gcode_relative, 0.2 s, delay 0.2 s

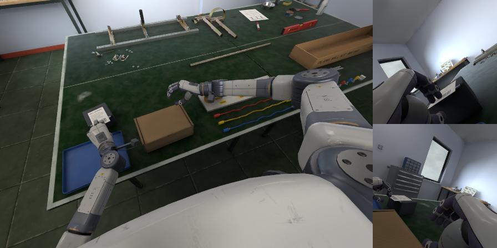R 609 -160 908, 15 68 -72, 60 52 62, 34, tips 15 22 124, 21 71 125, 4 72 125, -12 72 121, -27 74 110. L 621 189 838, 74 19 -64, -62 -16 -76, 22, tips 15 -29 124, 24 -65 125, 6 -65 125, -10 -40 66, -22 -39 59. Base. Camera 117 -27 1425, 53 -22 -82, -38 -93 0

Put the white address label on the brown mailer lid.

T1 G91 G1 X0.0 Y0.0 Z0.0 A0.0 B0.0 C0.0 S34.3
T2 G91 G1 X9.9 Y1.2 Z0.4 A0.0 B0.0 C0.0 S15.5
T2 M100 (thumb) 1.1 -6.0 -1.3
T2 M100 (index) -1.0 3.2 -1.1
T2 M100 (middle) 0.0 3.6 -0.6
T2 M100 (ring) 0.0 0.0 -1.1
T2 M100 (little) 0.8 0.0 -1.1
